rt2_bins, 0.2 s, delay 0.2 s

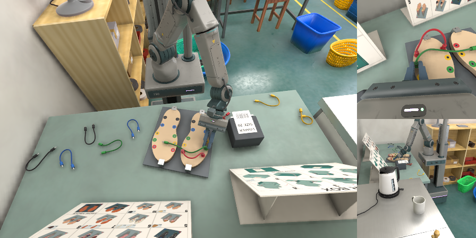R 566 159 848, 68 -33 -65, -45 -89 -2, 10. Camera 884 64 1516, -57 -2 -82, 8 99 -8

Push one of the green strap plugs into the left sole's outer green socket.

0 129 129 133 127 125 128 254
